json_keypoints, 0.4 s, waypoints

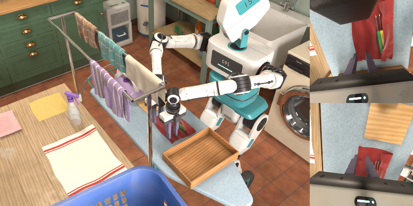R 544 -98 909, 0 0 -100, -100 4 0, 31. L 560 35 908, -1 0 -100, -100 10 1, 31. Base. Camera 1356 843 2102, -49 -58 -66, -76 65 -1
{"right": {"points": [543.5, -97.8, 1028.6, 569.2, -98.9, 908.6, 518.3, -96.6, 908.5]}, "left": {"points": [560.5, 35.0, 1027.9, 534.4, 37.3, 908.0, 585.1, 32.4, 907.7]}, "base": [0.0, 0.0, 0.000]}

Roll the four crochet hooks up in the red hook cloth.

{"right": {"points": [538.6, -95.6, 1029.9, 565.8, -96.7, 910.0, 511.9, -94.3, 909.9]}, "left": {"points": [555.0, 35.6, 1029.0, 527.4, 38.2, 909.2, 581.0, 32.9, 908.8]}, "base": [-0.1, 0.0, 0.000]}
